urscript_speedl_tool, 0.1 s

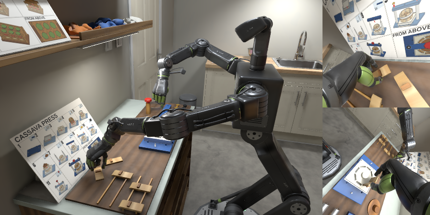R 11 494 1154, -3 99 14, -20 13 -97, 13, tips 15 27 124, 15 67 126, 7 43 74, -10 40 66, -21 39 60. L -280 659 831, -1 100 0, 93 1 36, 18, tips 15 -24 125, 15 -70 125, 6 -44 74, -10 -40 66, -22 -39 60. Base. Camera 699, 0 40 91, 100 0 0

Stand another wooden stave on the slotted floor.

speedl(in_tool([0.000, 0.000, 0.000, 0.00, 0.00, 0.00]), a=5) # right
rq_move(221) # right
set_thumb([0.000, 0.000, 0.000]) # right
set_index([0.000, 0.000, 0.000]) # right
set_middle([0.000, 0.000, 0.000]) # right
set_ring([0.000, 0.000, 0.000]) # right
set_little([0.000, 0.000, 0.000]) # right
speedl(in_tool([0.007, -0.003, 0.025, 0.00, 0.00, 0.00]), a=5) # left
rq_move(228) # left
set_thumb([0.000, 0.000, 0.000]) # left
set_index([0.000, 0.000, 0.000]) # left
set_middle([0.000, 0.000, 0.000]) # left
set_ring([0.000, 0.000, 0.000]) # left
set_little([0.000, 0.000, 0.000]) # left
set_base([0.000, 0.000, 0.00])
